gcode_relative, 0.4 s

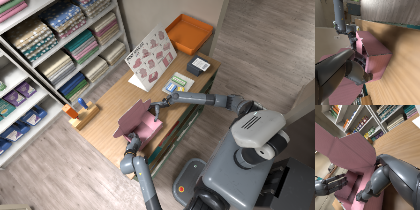R 559 -61 924, -16 96 -21, 98 12 -17, 92, tips 18 -7 122, 28 96 126, 6 107 124, -18 107 121. L 551 129 924, 74 -7 -67, 9 100 0, 17, tips 19 -35 123, 26 -69 124, 6 -68 125, -14 -64 121. Base. Camera 181 250 1970, 32 -35 -88, -80 -59 -6

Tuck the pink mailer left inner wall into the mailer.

T1 G91 G1 X0.0 Y0.0 Z0.0 A0.0 B0.0 C0.0 S93.6
T1 M100 (index) 0.6 5.3 -0.3
T2 G91 G1 X0.0 Y0.0 Z0.0 A0.0 B0.0 C0.0 S2.1
